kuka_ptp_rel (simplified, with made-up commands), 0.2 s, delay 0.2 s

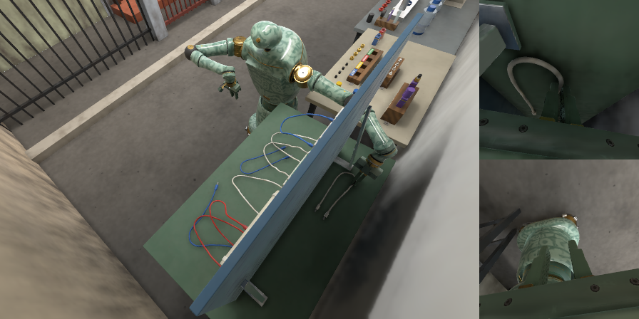R joints 117 42 -100 144 124 -97 131, 345 -141 757, -14 1 -99, -1 -100 -1, 30. L joints 82 91 -58 43 142 -85 146, 471 773 822, 57 -6 -82, 12 99 1, 5. Torso joints 107. Base. Camera 1156 698 1859, -35 -37 -86, -66 75 -6

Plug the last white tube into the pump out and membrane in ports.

R: PTP_REL {A1 -0.01, A2 -0.06, A3 0.00, A4 -0.07, A5 0.02, A6 -0.01, A7 -0.01}
L: PTP_REL {A1 -1.32, A2 7.76, A3 -5.63, A4 8.45, A5 0.42, A6 13.81, A7 3.86}
L: GRIP(0.0)
